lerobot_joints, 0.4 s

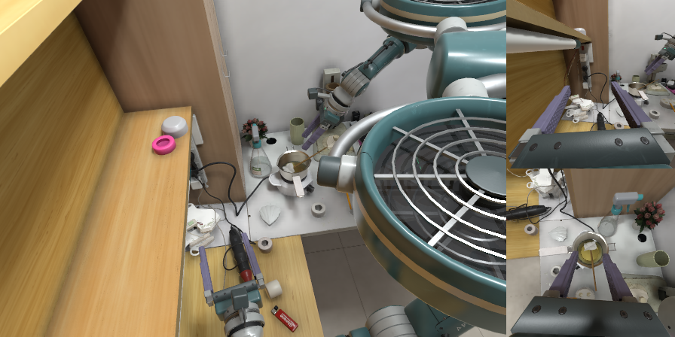R joints 96 68 -119 118 51 -45 -125, 403 -246 210, 54 11 -83, 21 -98 0, 47. L joints 30 25 11 55 105 -78 91, 480 208 291, 56 -83 0, -83 -56 0, 80. Torso joints 617. Camera 250 494 852, 30 -64 -70, -94 -31 -12
{"right_j1.pos": 95.6, "right_j2.pos": 68.4, "right_j3.pos": -118.8, "right_j4.pos": 117.7, "right_j5.pos": 51.1, "right_j6.pos": -44.8, "right_j7.pos": -124.7, "right_grip.pos": 59, "left_j1.pos": 30.1, "left_j2.pos": 25.2, "left_j3.pos": 10.8, "left_j4.pos": 54.9, "left_j5.pos": 105.3, "left_j6.pos": -78.2, "left_j7.pos": 90.6, "left_grip.pos": 100, "t1.pos": 617.1}

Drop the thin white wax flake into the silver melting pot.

{"done": true}
